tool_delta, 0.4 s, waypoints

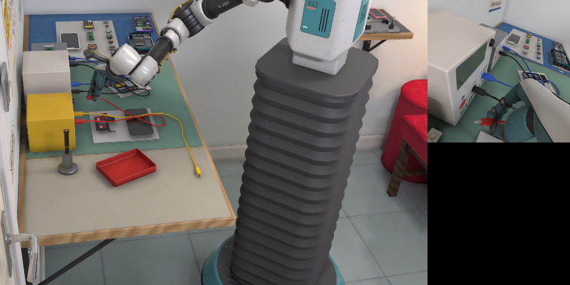R -306 958 1664, -36 93 -7, -26 -3 96, 4, tips 12 30 125, 26 47 124, 9 52 126, -10 43 56, -22 42 51. Base. Camera 1020, 5 56 83, 100 -8 0

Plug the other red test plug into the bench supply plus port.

R507501513502501504496t505526492i495493497m496488494r500500499l500500500 B500500500
